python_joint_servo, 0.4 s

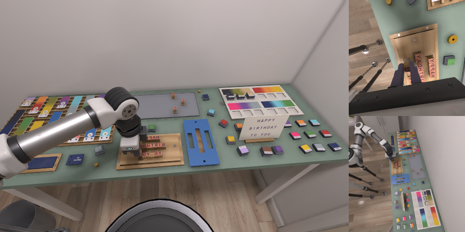R joints -78 99 87 138 82 86 37, 558 45 73, 1 0 -100, 99 -13 1, 16. Torso joints 581. Base. Head -13 48. Camera 247 -17 571, 65 -15 -74, -22 -98 0
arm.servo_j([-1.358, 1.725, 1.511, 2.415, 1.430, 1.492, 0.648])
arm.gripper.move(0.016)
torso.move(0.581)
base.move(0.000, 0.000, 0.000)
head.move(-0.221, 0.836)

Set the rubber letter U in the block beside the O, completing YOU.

arm.servo_j([-1.356, 1.714, 1.541, 2.418, 1.459, 1.481, 0.649])
arm.gripper.move(0.009)
